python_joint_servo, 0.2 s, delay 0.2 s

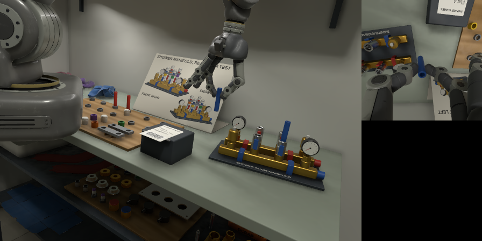R joints 14 25 32 103 -30 67 -124, 566 120 198, -4 5 -100, -61 79 6, 9, tips 0 -17 175, 30 103 174, 0 15 177, -30 99 175. Torso joints 755. Camera 172 -561 330, 36 88 -30, 93 -34 12
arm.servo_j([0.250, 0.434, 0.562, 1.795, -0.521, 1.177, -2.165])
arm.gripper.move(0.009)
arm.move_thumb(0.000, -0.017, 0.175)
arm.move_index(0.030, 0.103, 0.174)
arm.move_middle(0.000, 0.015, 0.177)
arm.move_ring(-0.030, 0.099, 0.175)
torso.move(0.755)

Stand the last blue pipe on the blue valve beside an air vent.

arm.servo_j([0.344, 0.532, 0.507, 1.644, -0.571, 1.251, -2.344])
arm.gripper.move(0.000)
arm.move_thumb(0.000, -0.006, 0.171)
arm.move_index(0.030, 0.108, 0.170)
arm.move_middle(0.000, -0.003, 0.170)
